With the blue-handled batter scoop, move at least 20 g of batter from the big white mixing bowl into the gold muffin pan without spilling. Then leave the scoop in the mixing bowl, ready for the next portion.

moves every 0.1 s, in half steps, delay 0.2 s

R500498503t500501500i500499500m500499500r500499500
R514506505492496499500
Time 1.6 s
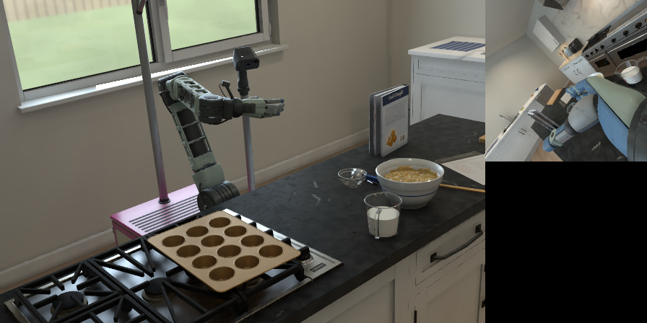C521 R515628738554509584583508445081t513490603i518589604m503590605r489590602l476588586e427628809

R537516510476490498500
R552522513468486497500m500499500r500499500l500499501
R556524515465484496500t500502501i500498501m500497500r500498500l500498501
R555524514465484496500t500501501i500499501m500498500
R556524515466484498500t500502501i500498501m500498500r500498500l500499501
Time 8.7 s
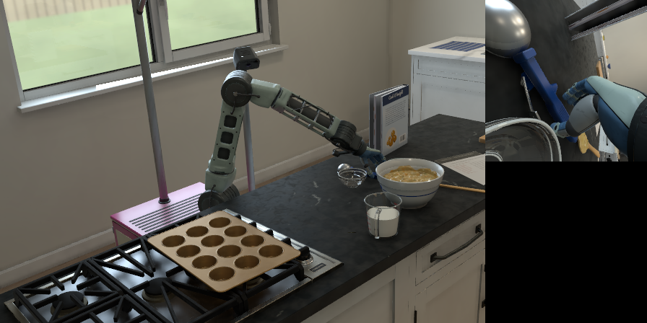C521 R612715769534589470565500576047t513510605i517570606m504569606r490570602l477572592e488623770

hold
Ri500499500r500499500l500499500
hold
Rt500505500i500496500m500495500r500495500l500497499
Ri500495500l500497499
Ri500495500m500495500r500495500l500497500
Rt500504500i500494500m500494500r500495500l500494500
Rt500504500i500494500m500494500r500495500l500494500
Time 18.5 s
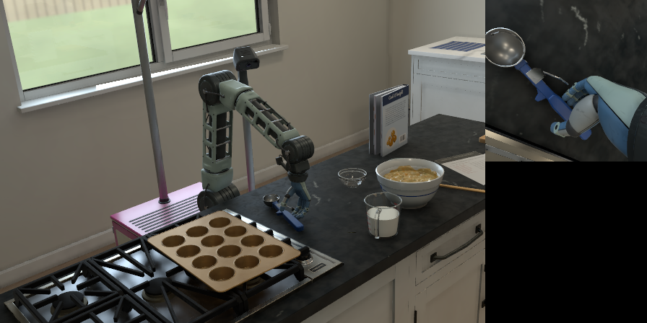C521 R524711693445579472569562538043t512512604i517568605m503567605r490568602l477569592e471620769

R498498497530506477500t500498500m500502500
R496498495528506477500m500501500r500501500l500501500
R496498495529506476500t500498500i500501500m500502500r500502500l500501500
R498498497530506477500m500501500
R498500497529506478500t501498500i500502500m500502500r500502500l500501500
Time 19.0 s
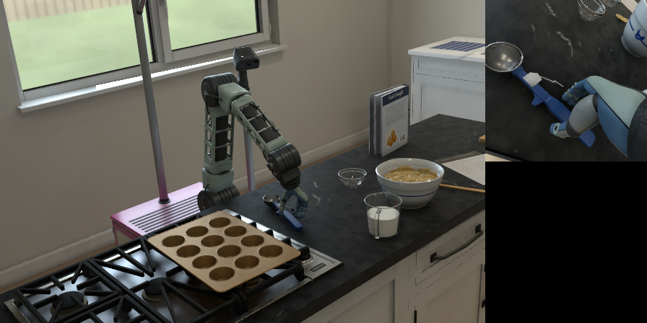C521 R524712692463593499582533547046t512510604i518568605m503569605r490569602l476571592e473621763

R498500497529506478500m500501500
R496500498526504481500
R496500498519502486500
R497500500511502492500
hold
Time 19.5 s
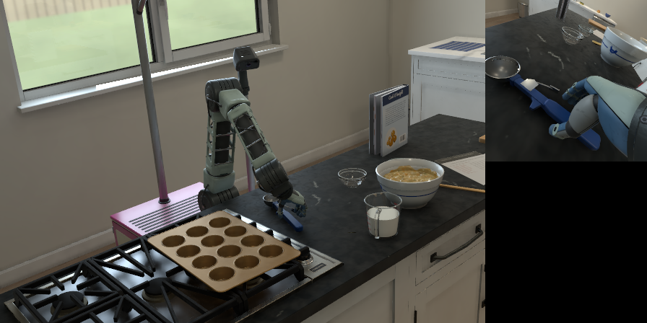C521 R524712692482595525588504548050t513508604i518570605m503570605r490571602l476572592e476624754

R500498503
hold
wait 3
R501498504
hold
hold
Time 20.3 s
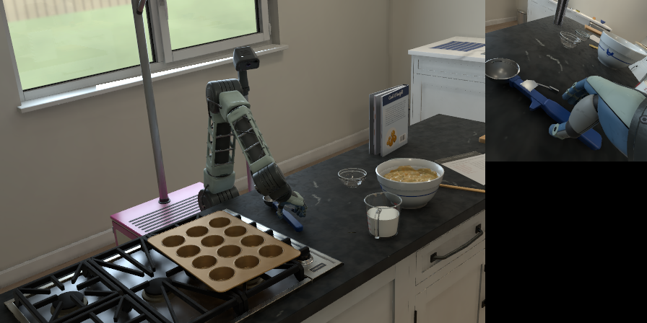C521 R524712692484595529588500547050t513508604i518570605m503570605r490571602l476572592e477624752

hold
R500504500500506500500t500504500i500499500m500499500r500499500l501499500
R500510497500512500500t500507500i500497500m500498500r500497500l501497500
R501512494500514500500t500502500i500499500m500499500
R502510496499514498500t500505500i500497500m500498500r500497500
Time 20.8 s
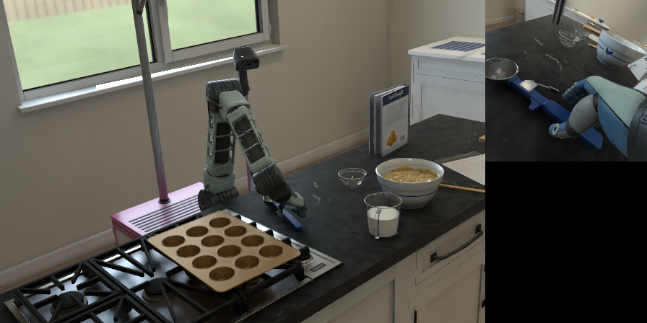C521 R524713692485594529590500544048t513510604i518570605m503570605r490570602l477572592e477624752

R502508499499512498500t500501500i500499500m500499500
R500504500500508500500t500506500i500497500m500498500
Rt500498500i500499500
hold
Rt499503500i500496500m500496500r500496500l500497500
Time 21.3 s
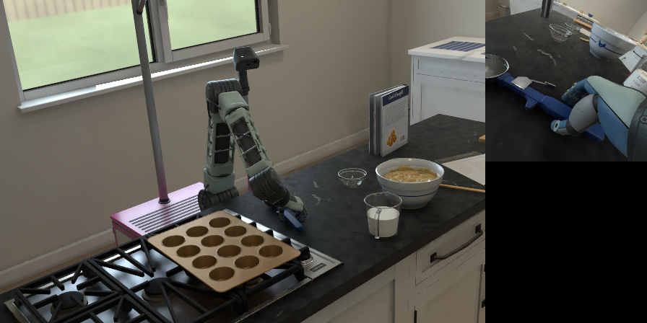C521 R525716691488594531594500535039t513516605i518566606m503568605r490567602l477569592e476624751

Ri500495500m500495500r500495500
Ri500494500m500495500r500495500l500497500
Rt500504500i500494500m500495500r500495500l500497500
Rt500504500i500494500m500495500r500495500l500497500
Rt500504500i500494500m500495500r500495500l500497500
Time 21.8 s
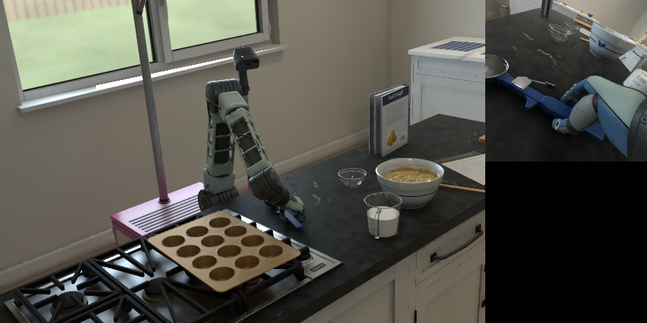C521 R525716691489594531594500535031t512518605i518561606m503562605r490562602l477566592e476624751

Rt501500500i500494500m500495500r500495500l500497500
Rt500499500i500494500m500495500r500495500l500496500
Ri500499500m500495500r500495500
Rm500495500r500495500l500496500
Ri500501499m500495500r500494500l500496500
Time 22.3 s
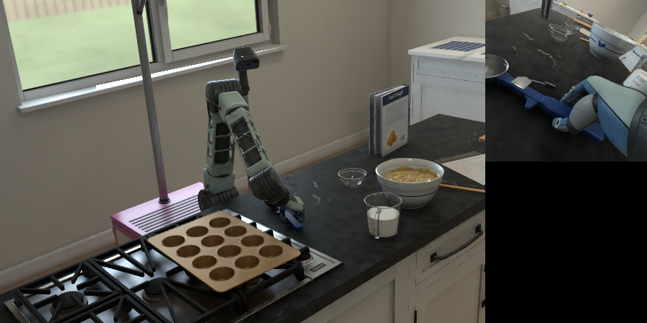C521 R525716691489594531594500535023t512519605i518553606m503554605r490554602l477561592e476624751

Rt501506499i500495499m500500499r500499499l500490500
Rt501511498i500493499m500500499r500498499l500490500
hold
Rm500499500r500499500l500499499
R500486503l500498499
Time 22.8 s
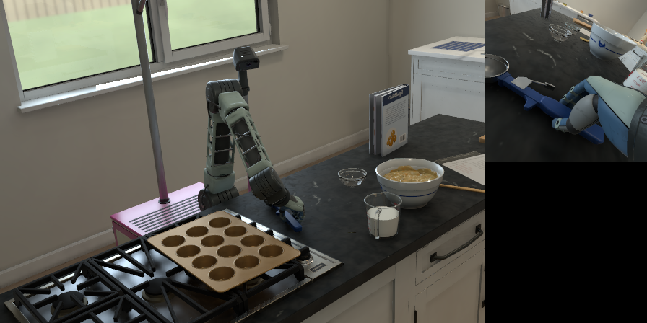C521 R525716691489594531594500535021t513519605i518552606m503553605r489552602l477551592e476624751

R498472504t500510498
R498464504507500502500l501500500
R498464504514502505500
R500464503522502509500
R500464503528500511500
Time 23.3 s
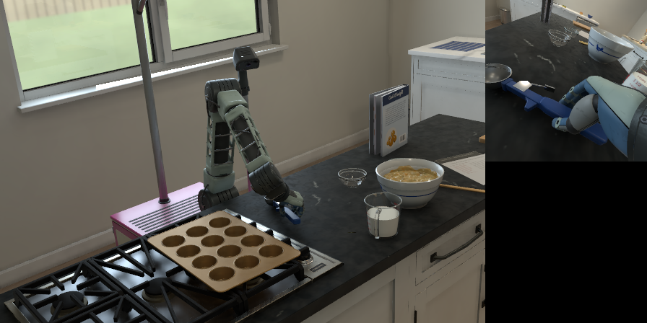C521 R525710691487593534594500535021t513519605i518552606m503552605r489551602l477550592e476624753

R500464503534500512500
R500466503534500512500
R500474503524500509500i499494498m501498499r500499499l499500500
R500482503516500505500
hold
